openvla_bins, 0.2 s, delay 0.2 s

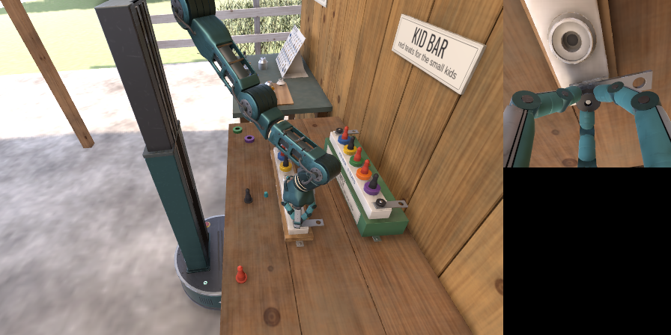R 149 164 846, 8 80 60, 75 35 -57, 19, tips 0 -16 150, 15 9 151, -17 10 152. Base. Camera 747, -5 -77 -64

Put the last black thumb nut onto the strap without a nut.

128 128 128 139 193 184 65 128 128 128 128 128 128 128 128 128 128 128 128
